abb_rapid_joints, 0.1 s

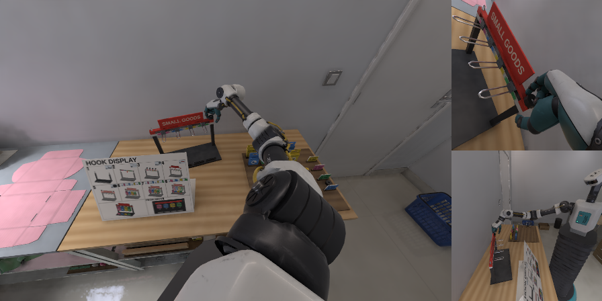R joints 29 58 66 69 -62 -28, 510 -626 239, 16 -1 -99, 98 8 16, 28, tips 15 19 124, 15 80 126, 7 43 74, -10 40 66, -22 39 60. Torso joints 449. Base. Head -56 46. Camera 37 -73 732, 39 -57 -72, -82 -57 0
MoveAbsJ [28.7,57.7,66.4,69.1,-62.3,-27.7], vmax, fine, tool0;
g_MoveTo 27.5;
Set_thumb [14.7,19.0,124.1];
Set_index [14.8,79.7,125.6];
Set_middle [6.6,43.3,74.0];
Set_ring [-10.1,40.1,66.0];
Set_little [-21.6,38.7,59.5];
Set_torso [448.8];
Set_base [0.0,0.0,0.0];
Set_head [-55.6,46.0];

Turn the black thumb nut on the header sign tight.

MoveAbsJ [31.2,56.4,64.2,67.3,-63.2,-29.0], vmax, fine, tool0;
Set_thumb [14.8,18.1,124.2];
Set_index [13.8,78.7,125.6];
Set_middle [6.6,43.3,74.1];
Set_ring [-10.2,40.1,65.5];
Set_little [-21.3,38.6,59.5];
Set_head [-55.5,45.9];
